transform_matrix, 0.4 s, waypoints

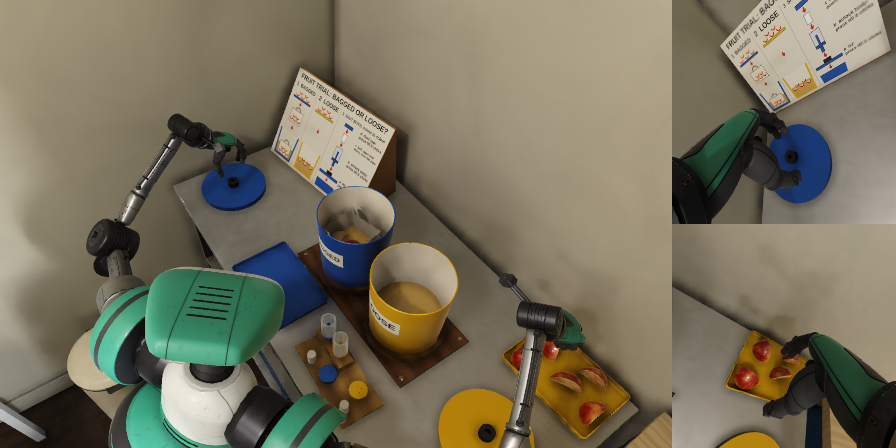R 596 -481 931, -2 -1 -100, 87 -49 -2, 83, tips 15 -4 124, 24 93 126, 6 97 125, -10 40 66, -21 39 60. L 626 455 933, 0 0 -100, -100 5 0, 60, tips 15 -9 124, 24 -84 125, 6 -84 125, -10 -40 66, -21 -40 59. Base. Camera -71 -400 1898, 54 37 -76, 57 -82 0
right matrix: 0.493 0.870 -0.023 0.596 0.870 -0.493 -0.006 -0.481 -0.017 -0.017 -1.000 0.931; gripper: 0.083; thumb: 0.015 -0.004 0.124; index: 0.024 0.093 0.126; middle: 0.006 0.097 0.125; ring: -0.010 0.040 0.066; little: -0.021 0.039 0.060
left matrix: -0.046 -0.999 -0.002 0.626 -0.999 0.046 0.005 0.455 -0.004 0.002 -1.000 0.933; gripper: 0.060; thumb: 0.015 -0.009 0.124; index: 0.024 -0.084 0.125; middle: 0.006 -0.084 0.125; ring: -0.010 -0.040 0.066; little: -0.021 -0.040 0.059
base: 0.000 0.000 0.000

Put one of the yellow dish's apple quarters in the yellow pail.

right matrix: -0.004 1.000 0.005 0.624 1.000 0.004 0.003 -0.558 0.003 0.005 -1.000 0.859; gripper: 0.054; thumb: 0.015 0.012 0.124; index: 0.024 0.082 0.126; middle: 0.006 0.082 0.125
left matrix: -0.045 -0.999 -0.002 0.626 -0.999 0.045 0.005 0.455 -0.005 0.003 -1.000 0.933; middle: 0.006 -0.085 0.125
